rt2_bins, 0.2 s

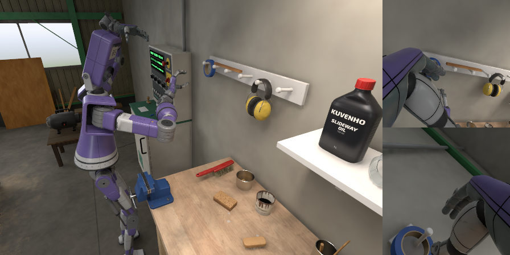R 520 -17 519, 98 7 17, -18 33 93, 49, tips 15 15 125, 21 79 126, 4 79 125, -12 79 121. L 270 83 752, 16 -82 -55, -98 -9 -15, 96, tips 15 12 123, 21 -106 124, 4 -106 125, -13 -107 122. Camera -7 -1221 861, 38 80 -47, 90 -43 0

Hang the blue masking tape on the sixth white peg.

1 128 128 128 128 128 128 124 128 128 128 128 128 128 128 128 128 128 128 128 128 128 128 128 128 128 0 128 128 128 128 128 128 128 128 128 128 128 128
